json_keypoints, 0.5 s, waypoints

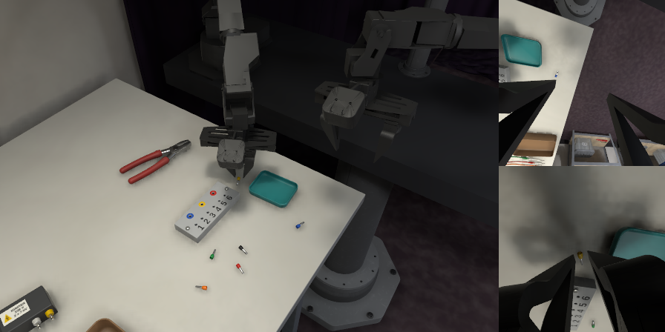R 391 -173 822, 9 5 -99, -48 88 0, 17. L 354 49 981, 13 11 -99, -3 99 10, 66. Camera 846 181 1433, -57 -41 -71, -58 82 -1
{"right": {"points": [379.6, -179.1, 941.5, 399.4, -189.3, 822.1, 381.8, -156.7, 822.2]}, "left": {"points": [338.8, 36.5, 1099.1, 352.9, 92.0, 985.2, 355.2, 6.5, 976.3]}}

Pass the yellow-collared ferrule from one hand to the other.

{"right": {"points": [379.8, -178.9, 931.5, 399.3, -189.3, 812.1, 381.8, -156.7, 812.2]}, "left": {"points": [338.9, 36.5, 1099.5, 352.9, 91.9, 985.6, 355.2, 6.4, 976.7]}}
